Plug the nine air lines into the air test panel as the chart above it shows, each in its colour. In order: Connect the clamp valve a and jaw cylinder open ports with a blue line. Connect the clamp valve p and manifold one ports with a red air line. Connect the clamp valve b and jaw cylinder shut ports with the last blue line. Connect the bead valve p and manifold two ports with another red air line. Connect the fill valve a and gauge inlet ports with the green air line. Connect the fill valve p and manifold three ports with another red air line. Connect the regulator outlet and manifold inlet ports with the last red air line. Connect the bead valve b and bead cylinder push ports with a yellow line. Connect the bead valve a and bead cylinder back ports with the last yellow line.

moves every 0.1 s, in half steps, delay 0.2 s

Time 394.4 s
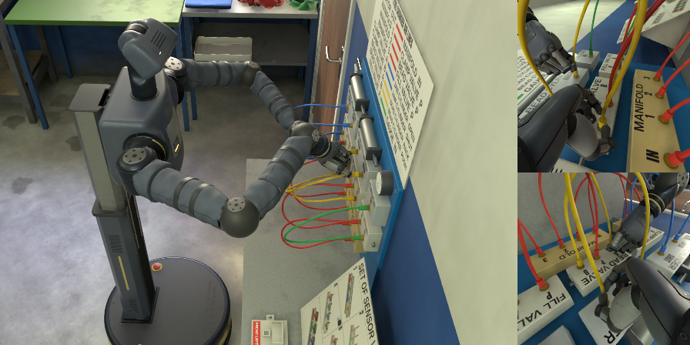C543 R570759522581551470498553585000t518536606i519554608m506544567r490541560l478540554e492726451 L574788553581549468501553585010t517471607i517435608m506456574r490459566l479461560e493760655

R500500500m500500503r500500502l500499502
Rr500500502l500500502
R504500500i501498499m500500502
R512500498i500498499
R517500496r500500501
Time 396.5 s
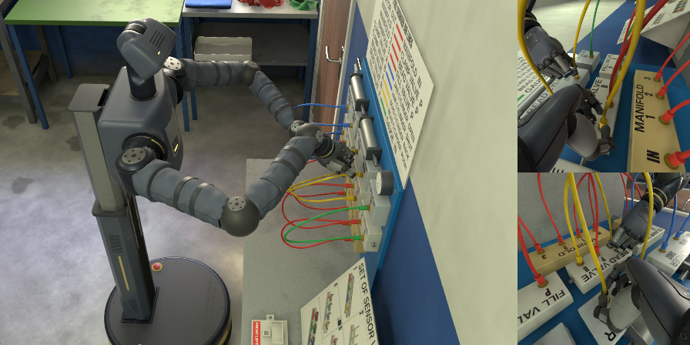C543 R573759522581551471498553585005t518531606i518560605m507543573r490540563l479538558e493726452 L573787553581549468501553585010t517471607i517435608m506456574r490459566l479461560e493760655

Ri498509505
Rt500501500i498508505r500500502
Ri499503502
Ri500497499
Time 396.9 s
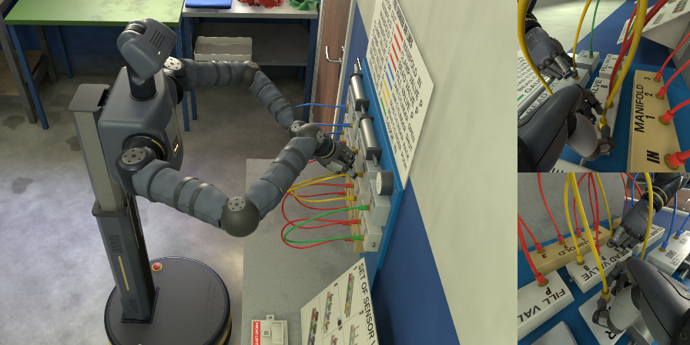C543 R574759521581550471498553585012t517529606i517569609m507543574r490540565l478539559e493726452 L574788553581549468501553585010t517471607i517435608m506456574r490459566l479461560e493760655

Ri501495499
Ri501496499
hold
hold
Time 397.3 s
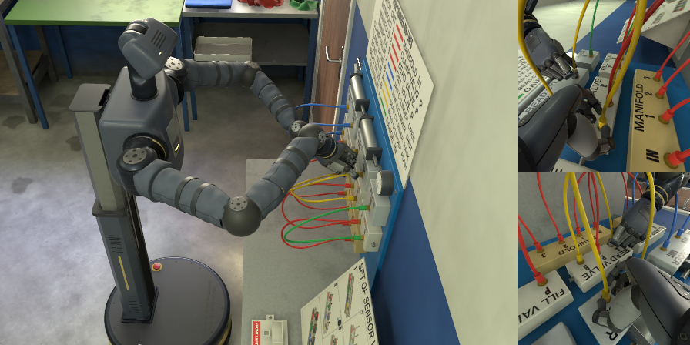C543 R574759521581551470498553585011t517529607i517566608m507543574r490540566l478539559e493726452 L574787553581549468501553585010t517471607i517435608m506456574r490459566l479461560e493760655

R502502501
hold
R499500502
hold
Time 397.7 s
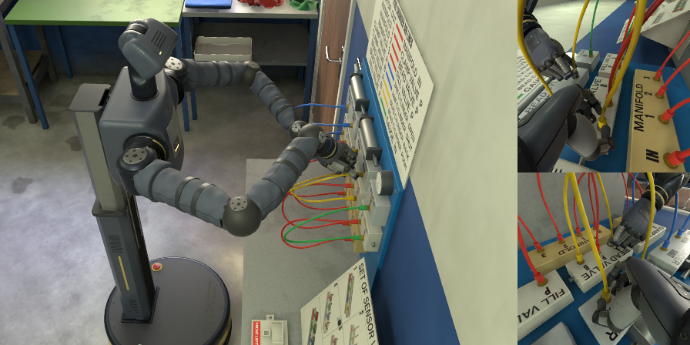C543 R574759521581551470498553585011t517529607i518565608m507543574r490540566l478539559e493727452 L574788553581549468501553585010t517471607i517435608m506456574r490459566l479461560e493760655

hold
R480486507 L479488508
R452472514 L454478515
R426462516e484472482 L425480518e484454543
R407464514e477470477 L404492515e478462541
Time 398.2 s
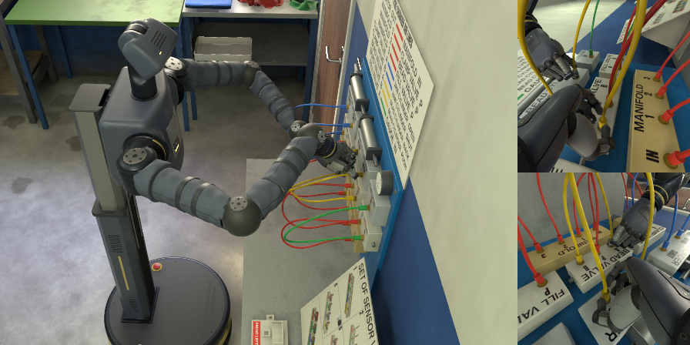C543 R572757522581551471498553585010t517529607i518565608m507543574r490540566l478539559e492725451 L571786554581549468501553585010t517471607i517435608m506456574r490459566l479461560e492756659

R398464508 L398506510e473482538
R397468506 L397516506e471500533
R400468505 L396524503e472512525
R397468506 L396526503e473516521
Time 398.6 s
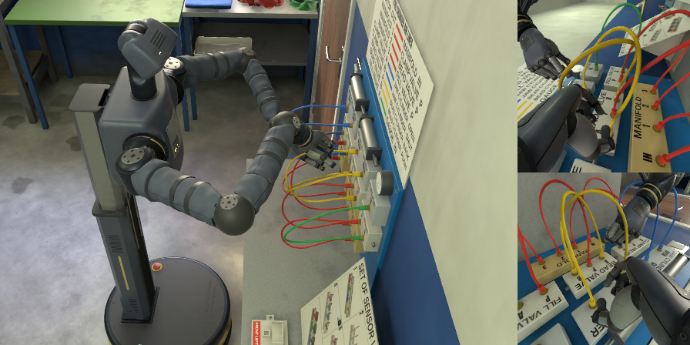C543 R552749525581550471498553585010t517529607i518565608m507543574r490540566l478539559e487719446 L551785557581549468501553585010t517471607i517435608m506456574r490459566l479461560e487751667

R397468508 L396528503e475520518
R397468506 L398530504e475528513
R400468505 L402530501e476532511
R407470503 L408530502e477534508
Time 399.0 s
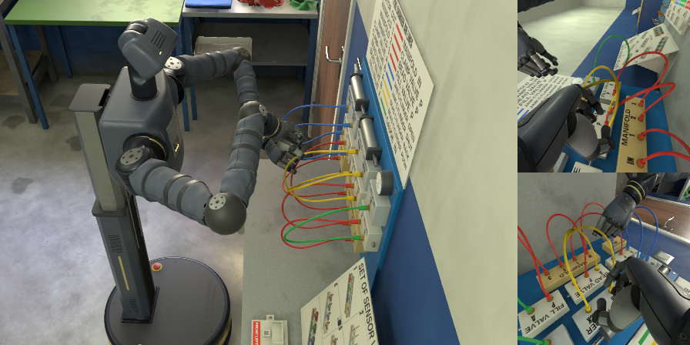C543 R530743526582550471498553585010t517529607i518565608m507543574r490540566l478539559e483713444 L529791558581549468501553585010t517471607i517435608m506456574r490459566l479461560e481756671

R427476503 L428524501e481528503
R448484504 L450516500
R475492502 L474508500
R493498501
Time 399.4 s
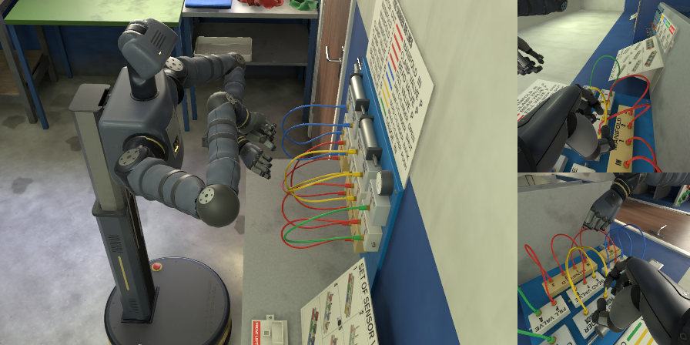C543 R512737527581550471498553585010t517529607i518565608m507543574r490540566l478539559e481706444 L511796558581549468501553585010t517471607i517435608m506456574r490459566l479461560e477762672

hold
hold
L500500500
hold
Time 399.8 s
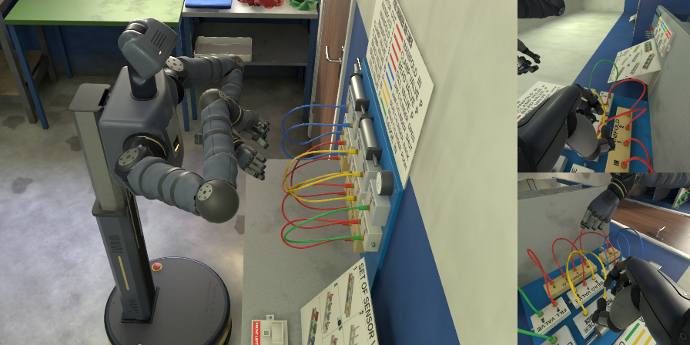C543 R510737527581550471498553585010t517529607i518565608m507543574r490540566l478539559e481706444 L509797558581549468501553585010t517471607i517435608m506456574r490459566l479461560e477762672

Le492508503
Le475526507
Le463536510
Le457538510
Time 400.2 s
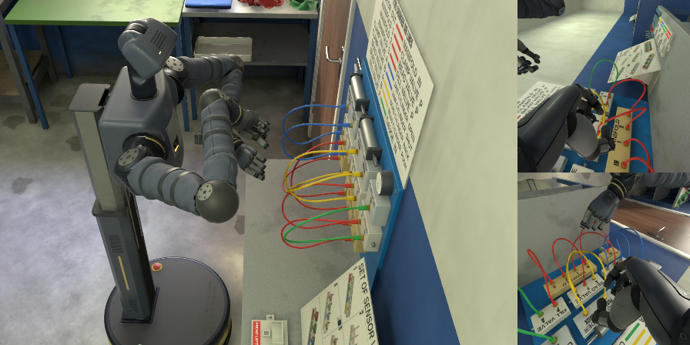C543 R510737527581551470498553585010t517529607i518565608m507543574r490540566l478539559e481706444 L510797558581549468501553585010t517471607i517435608m506456574r490459566l479461560e474765672

Le458538506
Le459538504
Le460538502
Le459536500
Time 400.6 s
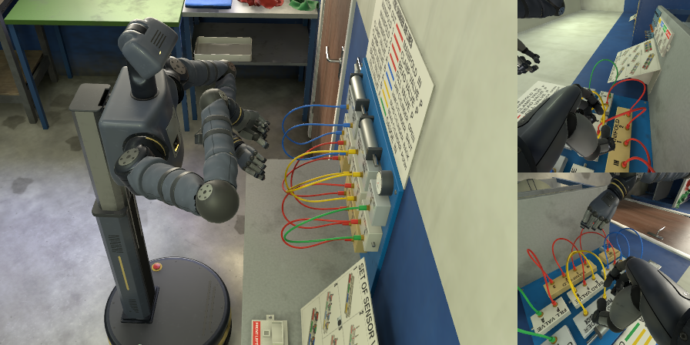C543 R510737527581551470498553585010t517529607i518565608m507543574r490540566l478539559e481706444 L509797558581549468501553585010t517471607i517435608m506456574r490459566l479461560e466773674

Le460534498
Le459534495
Le459534493
Le462532492
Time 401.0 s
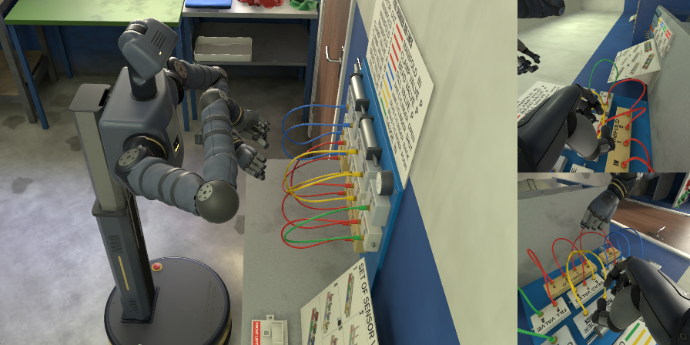C543 R510737527581551470498553585010t517529607i518565608m507543574r490540566l478539559e481706444 L509797558581549468501553585010t517471607i517435608m506456574r490459566l479461560e457780673

R510502491 L505498519503500499500
R524506480498500499500 L508494547504500500500
R554498482496500500500 L513498575506500501500
R582486492496500500500 L518508595507500499500
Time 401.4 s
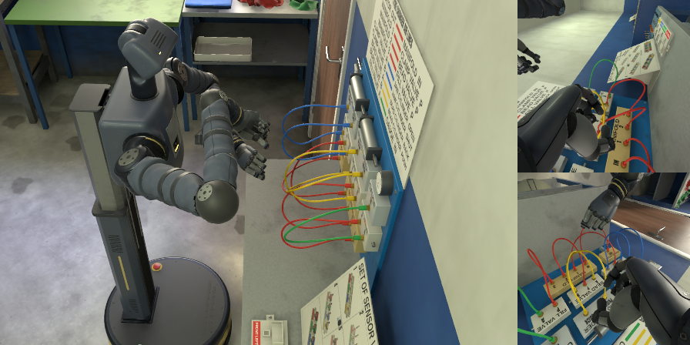C543 R512737526581550470498553585010t517529607i518565608m507543574r490540566l478539559e480708442 L510797561581550469501552586010t517471607i517435608m506456574r490459566l479461560e451780676

R590480499496500500500 L520512596507500499500
R580482502 L516510583
R570484500496500498500 L513508571504500500500
R559486495496500498500 L513508566506500501500
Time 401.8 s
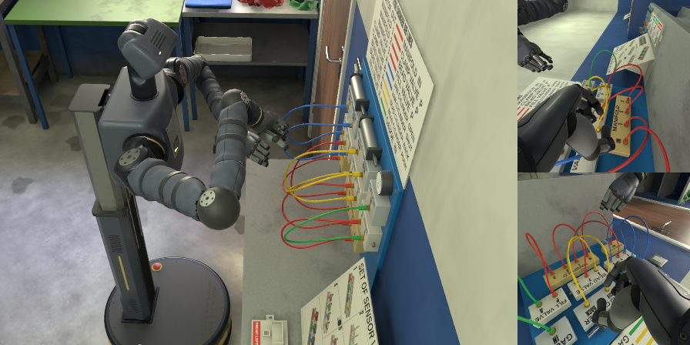C543 R528734524581550469498556583010t517529607i518565608m507543574r490540566l478539559e483710444 L513798580581551471502548588010t517471607i517435608m506456574r490459566l479461560e437768686

R549490493496500498500 L514506565507500499500
R544496493496500498500e506498507 L514506569507498499500e424528485
R539502491496500498500e503498503 L514504578509498499500e431522483
R534512482494500499500 L519502593513498499500e444508489
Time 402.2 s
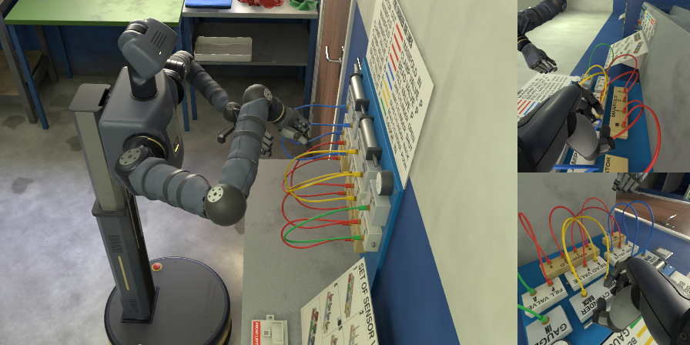C543 R540732523581549467498558581010t517529607i518565608m507543574r490540566l478539559e485710447 L516800594581552472503544590010t517471607i517435608m506456574r490459566l479461560e422771685

R528522471491500501500 L529498600515498500500e468494497
R523532462489500500500 L548488597518500499500e506478511
R518538458491500501500 L568476584520500500500e544464523
R517542460491500501500 L585468565520500500500e572454529
